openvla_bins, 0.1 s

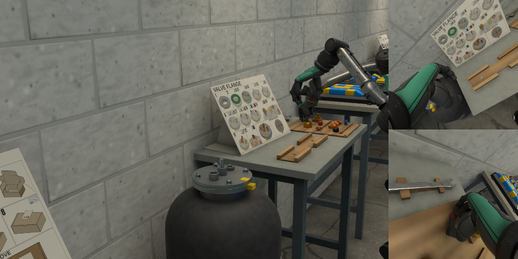R 548 -35 2297, 2 97 26, -12 -25 96, 10, tips 17 28 106, 18 63 107, 6 43 74, -9 40 65, -21 39 59. L 405 -101 1641, 4 97 26, 81 12 -57, 44, tips 15 -17 125, 24 -76 125, 6 -77 125, -10 -40 66, -22 -39 60. Base. Camera 567, -3 -97 -26

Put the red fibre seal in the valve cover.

128 128 128 128 128 128 17 128 129 128 128 128 128 128 128 128 128 128 128 128 128 128 128 128 128 128 128 128 117 128 128 128 128 128 128 128 128 128 128 128 128 128 128 128 128 128 128
